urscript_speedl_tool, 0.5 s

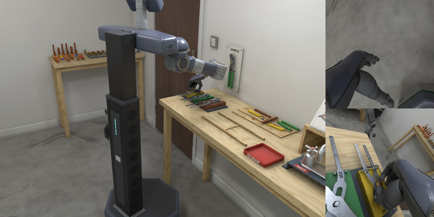R 224 716 1890, -4 100 1, -94 -4 34, 4, tips 18 34 107, 18 62 108, 6 43 74, -10 40 66, -21 39 59. L -377 1117 1925, 26 88 -40, 49 -48 -73, 96, tips 15 12 123, 21 -106 124, 4 -106 125, -13 -107 122, -28 -104 102. Base. Camera 1612, 0 41 91, 100 0 0

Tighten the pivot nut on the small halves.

speedl(in_tool([0.001, -0.001, 0.000, 0.00, 0.00, 0.00]), a=5) # right
rq_move(254) # right
set_thumb([0.002, 0.009, -0.008]) # right
set_index([0.003, -0.022, -0.008]) # right
set_middle([0.002, 0.000, -0.011]) # right
set_ring([0.000, 0.000, -0.011]) # right
set_little([0.001, 0.002, -0.008]) # right
speedl(in_tool([0.000, 0.000, 0.000, 0.00, 0.00, 0.00]), a=5) # left
rq_move(0) # left
set_thumb([0.000, 0.000, 0.000]) # left
set_index([0.000, 0.000, 0.000]) # left
set_middle([0.000, 0.000, 0.000]) # left
set_ring([0.000, 0.000, 0.000]) # left
set_little([0.000, 0.000, 0.000]) # left
set_base([0.000, 0.000, 0.000])
